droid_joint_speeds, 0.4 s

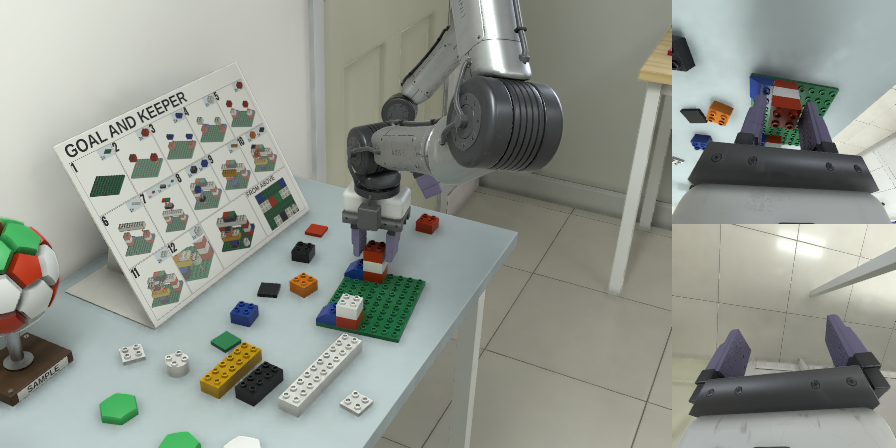R joints -48 1 3 86 25 -66 1, -101 -195 684, -37 36 -85, 37 90 22, 94. L joints 3 54 -77 120 14 -69 -43, 131 236 813, 0 0 -100, -86 51 0, 42. Torso joints 522. Base. Camera 393 1302 1492, -16 -85 -50, -98 19 -1

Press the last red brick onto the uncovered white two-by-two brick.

[0.00, 0.00, 0.00, 0.00, 0.00, 0.00, 0.00, 0.00, 0.01, 0.07, 0.00, 0.25, 0.00, -0.17, 0.01, 0.49, 0.000, 0.000, 0.000, 0.000]
